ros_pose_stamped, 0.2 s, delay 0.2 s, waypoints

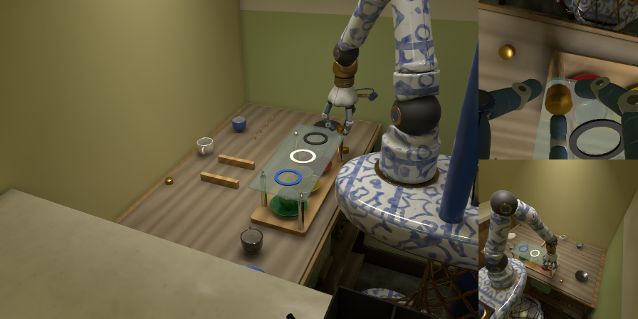R 292 -212 165, 0 0 -100, 32 95 0, 38, tips 0 -27 147, 23 13 147, -23 13 146. Base. Camera -21 1014 839, 42 -74 -53, -89 -46 -7
pose: {position: {x: 0.2918, y: -0.2123, z: 0.1653}, orientation: {x: -0.164, y: -0.987, z: 0.001, w: 0.000}}
gripper: {position: 0.0378}
thumb: {thumb_x: 0.0000, thumb_y: -0.0271, thumb_z: 0.1467}
index: {index_x: 0.0233, index_y: 0.0135, index_z: 0.1467}
middle: {middle_x: -0.0229, middle_y: 0.0134, middle_z: 0.1463}
base: {forward: 0.0000, left: 0.0000, turn_left: 0.000}

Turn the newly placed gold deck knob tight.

pose: {position: {x: 0.2918, y: -0.2123, z: 0.1653}, orientation: {x: 0.202, y: -0.979, z: 0.000, w: 0.001}}
gripper: {position: 0.0233}
thumb: {thumb_x: 0.0000, thumb_y: -0.0192, thumb_z: 0.1447}
index: {index_x: 0.0141, index_y: 0.0082, index_z: 0.1439}
middle: {middle_x: -0.0144, middle_y: 0.0085, middle_z: 0.1444}
base: {forward: -0.0002, left: 0.0000, turn_left: 0.000}
